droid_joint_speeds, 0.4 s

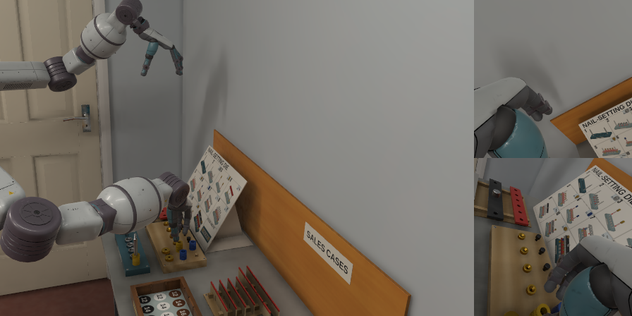R joints 55 51 -52 88 79 -52 -27, 727 -273 101, 2 2 -100, 65 76 3, 31, tips 22 32 154, 34 84 155, 9 84 155. L joints 93 29 -47 90 50 -103 41, 802 131 586, 0 0 -100, -100 0 0, 119, tips 22 14 152, 30 -130 154, 6 -130 154. Torso joints 546. Base. Camera 236 -1608 888, 44 83 -34, 89 -45 5

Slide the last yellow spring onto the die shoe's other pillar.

[-0.01, -0.02, 0.00, -0.04, 0.01, 0.01, -0.05, 0.74, 0.000, 0.000, 0.000, 0.000, 0.000, 0.000, 0.000, 0.000, 0.000, 0.00, 0.00, 0.00, -0.01, 0.00, 0.01, -0.01, 0.00, 0.000, 0.000, 0.000, 0.000, 0.000, 0.000, 0.000, 0.000, 0.000, 0.000, 0.000, 0.000, 0.000]
